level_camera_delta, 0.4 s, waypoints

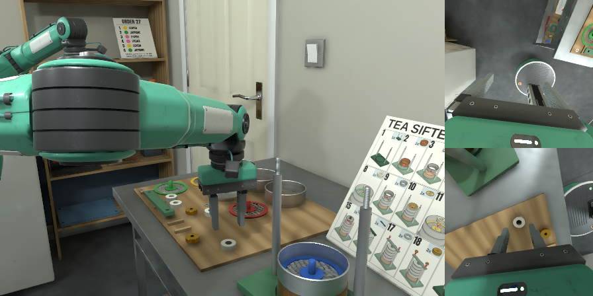R 5 350 709, 1 100 0, -96 0 -27, 44. L -475 144 1245, 0 100 0, 51 0 -86, 110. Base. Camera 419, -1 26 97, 100 2 0

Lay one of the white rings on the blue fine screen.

R500548500 L500500500500500500500 B500500500
